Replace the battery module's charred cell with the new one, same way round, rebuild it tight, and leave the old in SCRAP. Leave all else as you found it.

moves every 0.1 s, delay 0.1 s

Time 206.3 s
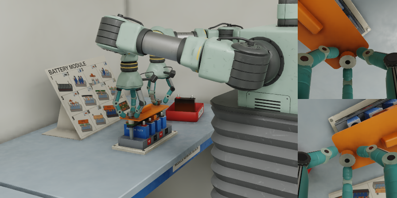C513 R507599658500600500401500489038t500473646i523514646m477514646e577541669 L482599615500600499576500436036t500526646i523487646m477487646e478525547

R501499499
R501499499500488500500 L501499499500488500500
R501499499500467500500 L501498499500467500500e499509501
R501498499500448501500 L501498499500448500500
R501498499500438500500 L501498498500438500500
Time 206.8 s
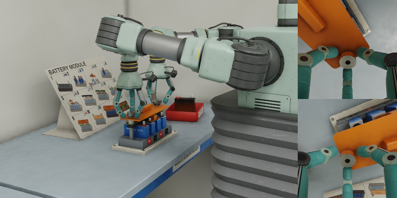C513 R507599658500600499406500466038t500473646i523514646m477514646e577540669 L482599616500600499589499455037t500526646i523487647m477487646e478526546

R501498499500436500500 L501498498500436500500
R501498499500436500500 L501499499500436500500
R501498499500436501500 L501499499500436500500
R501499499500436501500 L501499499500436501500
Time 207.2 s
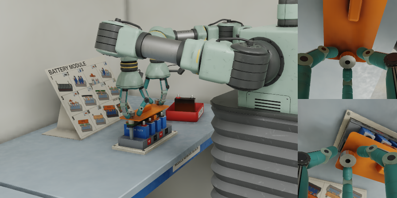C513 R507599658500600499458499409038t500473646i523514646m477514646e577536669 L482599615501600500595499532037t500526646i523487647m477487646e477529546

R501499499501436501500 L501498499500436501500
R501498498501436500500 L501498499500436500500
R501498498501436500500 L501498499500436500500
R501498498500436500500 L501499498500436500500
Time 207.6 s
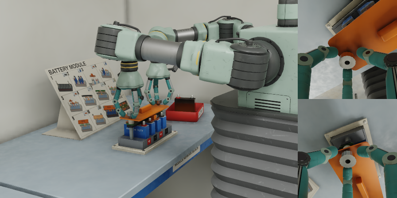C513 R507599658499600500536500407038t500473646i523514646m477514646e577532668 L482599616501600500543500590037t500526646i523487647m477487646e476531545

R501499499500436500500 L501499499499436500500e500512503
R501498499500436500500 L501499499499436500500
R501498499500436500500 L501498499499436500500
R501498499500436500500 L501498499500436501500
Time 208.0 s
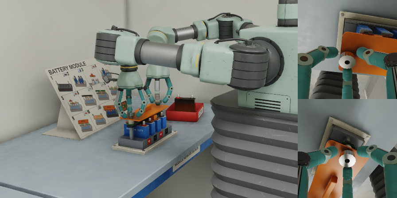C513 R507599658500600499592500460038t500473646i523514646m477514646e577530668 L482599616501600500465501594037t500526646i523487647m477487646e476534545

R501499500500436501500 L501499498500436501500
R501498499500436501500 L501499499500435501500
R501499499500436501500 L501498499500436500500e500516502
R501498499501436500500 L501498499500436500500
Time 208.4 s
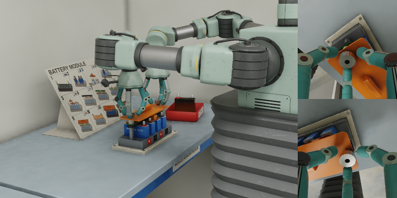C513 R507599658500600499588501547038t500473646i523514646m477514646e577527667 L482599615500600500405500531037t500526646i523487647m477487646e476538545

R501498499501436500500 L501498499500436500500
R501499499501436500500 L501500498499436500500
R501499498500435500500 L501499498499436500500
R501498499500435500500 L501498499500436500500
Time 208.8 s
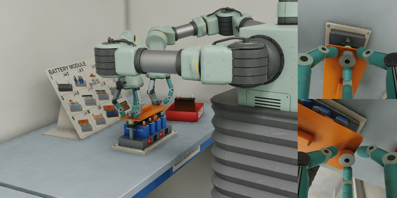C513 R507599658500600500537500593038t500473646i523514646m477514646e576525667 L482599615501600500407500462037t500526646i523487647m477487646e476543545

R501498499500436500500 L501498499500436500500
R501498499500436500500 L501499499500436500500
R501499499500436500500 L501499499499436500500
R501498499500436500500 L501499499499436500500
